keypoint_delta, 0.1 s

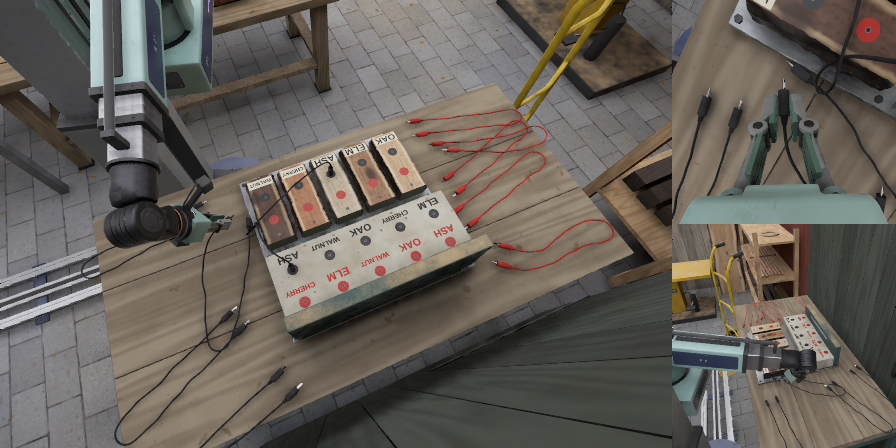R -272 719 328, 30 86 42, 81 0 -59, 12. Base. Camera 1606, -1 91 41, 100 1 0

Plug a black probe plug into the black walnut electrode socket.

R518443527482522452463522464 B500500500
